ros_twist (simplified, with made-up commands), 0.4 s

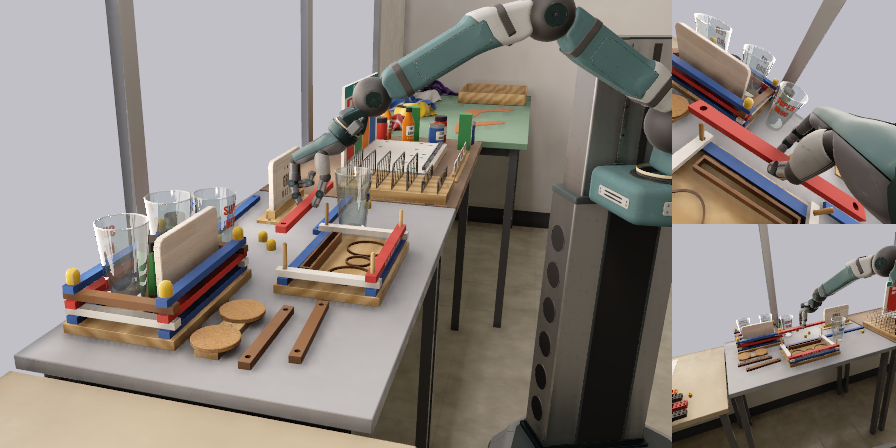R 0 -720 939, 20 -8 -98, -39 -92 0, 8, tips 15 30 125, 15 62 125, 7 44 67. Base. Camera 1246 -832 1312, -94 13 -32, 13 99 1

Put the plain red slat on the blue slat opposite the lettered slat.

twist: {linear: {x: 0.006, y: 0.001, z: -0.036}, angular: {x: 0.01, y: 0.01, z: 0.01}}
gripper: {position: 0.000}
thumb: {thumb_x: 0.000, thumb_y: 0.000, thumb_z: 0.000}
index: {index_x: 0.000, index_y: 0.000, index_z: 0.000}
middle: {middle_x: 0.000, middle_y: 0.000, middle_z: 0.000}
cmd_vel: {linear: {x: 0.000, y: 0.000}, angular: {z: 0.000}}
